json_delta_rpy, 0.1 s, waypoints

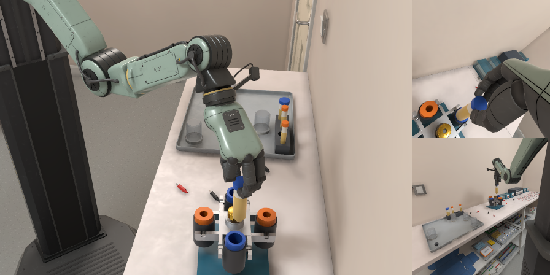R 775 203 278, -1 0 -100, 99 -17 -1, 26, tips 20 34 148, 30 80 149, 8 80 149, -13 52 68. Base. Camera 1317 -233 883, -68 44 -58, 54 84 0

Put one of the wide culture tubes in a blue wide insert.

{"arm": {"position": {"x": 17.1, "y": -21.3, "z": -5.6}, "rotation": {"roll": 0.2, "pitch": -0.7, "yaw": -2.0}, "grip": 0.10, "thumb": {"thumb_x": 0.8, "thumb_y": 10.6, "thumb_z": -2.5}, "index": {"index_x": -0.8, "index_y": -5.5, "index_z": -1.5}, "middle": {"middle_x": -0.2, "middle_y": -4.1, "middle_z": -1.3}, "ring": {"ring_x": 0.0, "ring_y": 0.1, "ring_z": 0.0}}, "base": {"forward": 0.2, "left": 0.0, "turn_left": 0.0}}
